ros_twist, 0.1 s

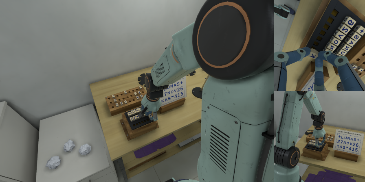R 375 -40 119, 10 0 -100, 100 1 10, 12, tips 0 -30 146, 6 2 147, -5 2 147. Base. Camera 45 177 705, 63 -28 -73, -41 -91 0

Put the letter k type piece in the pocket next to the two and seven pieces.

twist: {linear: {x: -0.004, y: 0.003, z: -0.010}, angular: {x: 0.03, y: 0.02, z: -0.04}}
gripper: {position: 0.011}
thumb: {thumb_x: 0.000, thumb_y: 0.000, thumb_z: 0.000}
index: {index_x: 0.000, index_y: 0.000, index_z: 0.000}
middle: {middle_x: 0.000, middle_y: 0.000, middle_z: 0.000}
cmd_vel: {linear: {x: 0.000, y: 0.000}, angular: {z: 0.00}}
